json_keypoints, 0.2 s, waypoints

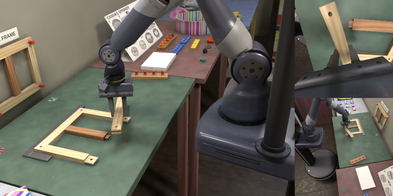R 446 159 70, 0 0 -100, 86 50 0, 31. Base. Camera -142 884 615, 48 -74 -47, -85 -52 -5
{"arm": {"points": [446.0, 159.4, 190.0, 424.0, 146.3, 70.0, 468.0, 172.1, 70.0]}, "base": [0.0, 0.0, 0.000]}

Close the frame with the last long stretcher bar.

{"arm": {"points": [422.0, 206.0, 188.4, 411.9, 203.7, 68.4, 431.1, 210.6, 68.4]}}
